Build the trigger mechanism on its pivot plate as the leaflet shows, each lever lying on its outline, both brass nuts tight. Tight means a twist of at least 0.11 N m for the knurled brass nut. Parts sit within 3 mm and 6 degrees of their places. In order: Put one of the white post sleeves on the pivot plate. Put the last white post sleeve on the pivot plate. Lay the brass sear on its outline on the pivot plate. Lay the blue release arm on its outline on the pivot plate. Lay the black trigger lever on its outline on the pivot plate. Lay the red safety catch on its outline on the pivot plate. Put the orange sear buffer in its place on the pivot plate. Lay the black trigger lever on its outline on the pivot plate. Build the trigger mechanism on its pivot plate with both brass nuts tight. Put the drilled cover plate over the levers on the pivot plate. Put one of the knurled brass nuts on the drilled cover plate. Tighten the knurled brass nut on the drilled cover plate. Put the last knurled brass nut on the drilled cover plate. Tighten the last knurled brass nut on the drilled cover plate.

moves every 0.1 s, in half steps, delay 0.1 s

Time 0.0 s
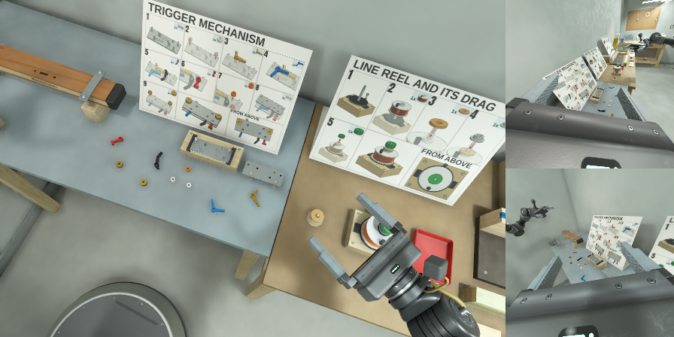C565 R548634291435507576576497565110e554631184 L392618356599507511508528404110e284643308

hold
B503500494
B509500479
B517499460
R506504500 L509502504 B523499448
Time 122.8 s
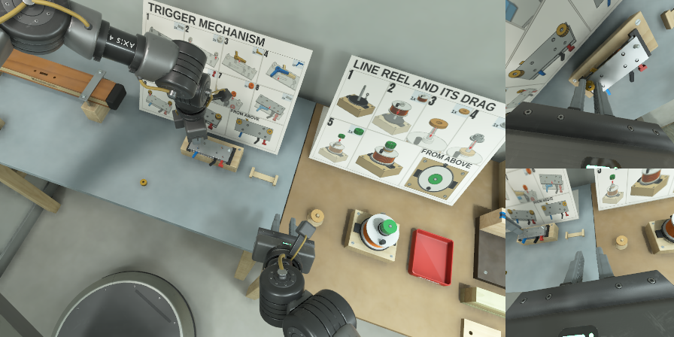C565 R534675301516565574598500478023e563615199 L479696360500600500507500400016e426594352

L500498500500612500500e502502501
L500498500500612500500e502498501
L500498500500606500500e502498501
L498498499500568500500
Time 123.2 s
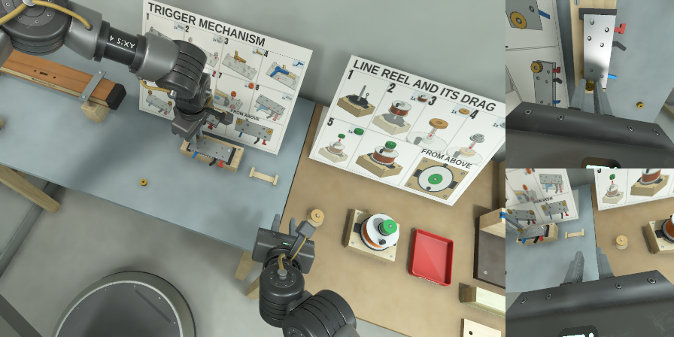C565 R534675301516565574598500478023e563615199 L479696360500600500435500424016e427594351

hold
hold
L500498500500500500500
hold
L500498500500502500514
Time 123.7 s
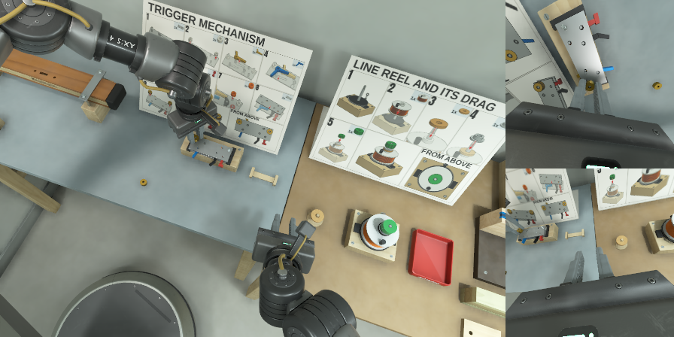C565 R534675301516565574598500478023e563615199 L479696360500600500421500439016e427594351

L498500499501502498507
L498500499501478498500
L500500500500436500500
L500500500500402500500
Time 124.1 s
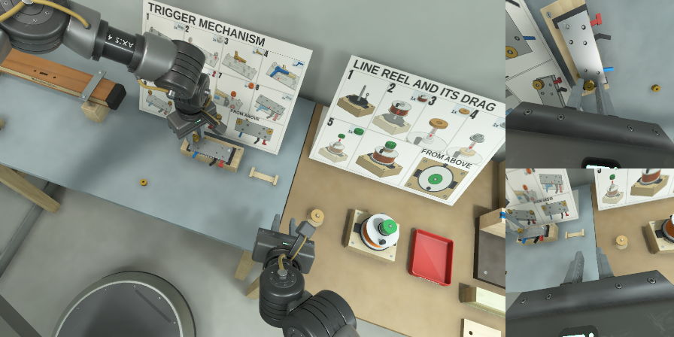C565 R534675301516565574598500478023e563615199 L479696360500600500440500420023e426595352

L500500500500390500500
L500500500500388500500
L500500500500388500500
L500500500500388500500
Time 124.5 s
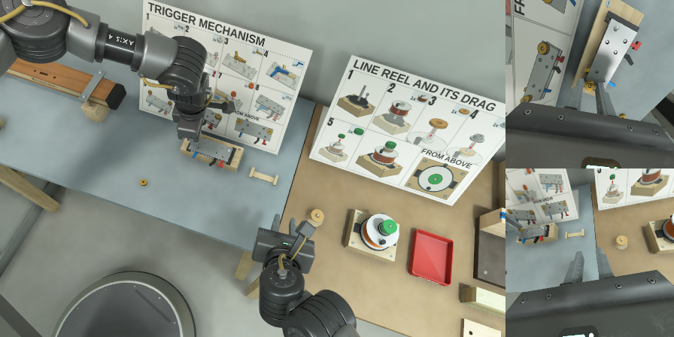C565 R534675301516565574598500478023e563615199 L479696360500600500514500401023e424601353

L500500500500388500500
L500500500500388500500e496510500
L499500502500388500500e500498500
L500498500500388500500e504496500
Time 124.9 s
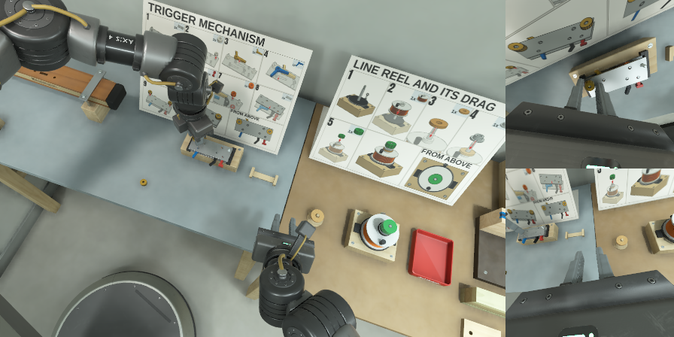C565 R534675301516565574598500478023e563615199 L479696360500600500580500440023e423604354

L498500499500390500500e502502501
L498500499500388500500e502500501
L498500499500386500500e502502501
L500500500500386500500e503500499
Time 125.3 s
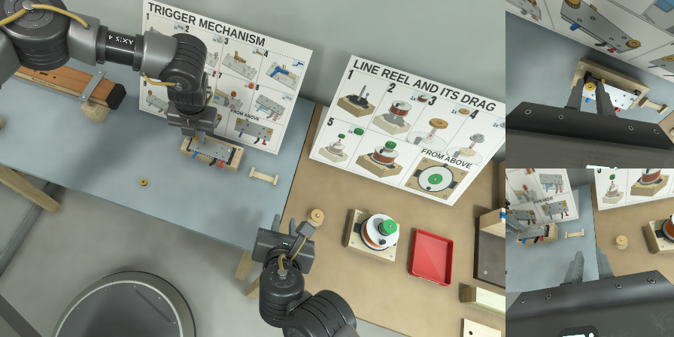C565 R534675301516565574598500478023e563615199 L479696360500600501599500515023e423604354

L500500500498388499500e502498501
L500500500498390499500
L500498500500388500500e500500500
L498500499499388502500e501500498
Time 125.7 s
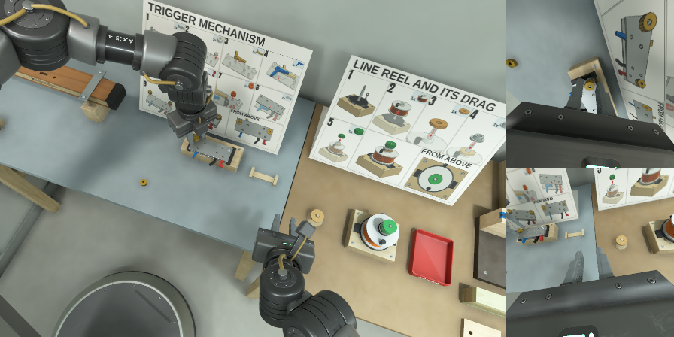C565 R534675301516565574598500478023e563615198 L479696360500600500560500580023e423604354

L500498500500388500500e500496500
L500500500500388500500e500500500
L500500500500390500500e498498499
L498500499500388500500e502500501
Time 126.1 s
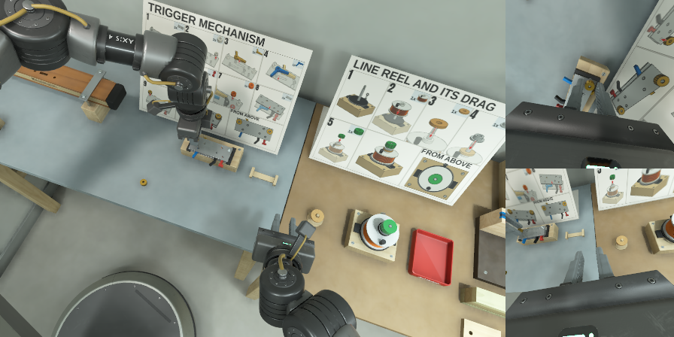C565 R534675301516565574598500478023e563615199 L479696360500600500496500600023e423604354

L500500500500388500500e503498499
L500500500500410500489
L500500500498450499500
L498500499498508499500
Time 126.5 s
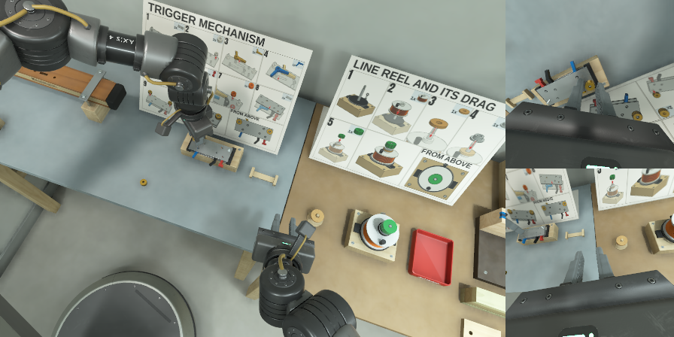C565 R534675301516565574598500478023e563615198 L479696360500600500440500580017e423605354

L500500500500564500500e505480498
L500500500500598500500
L500500500500612500494
L500500500500614500500
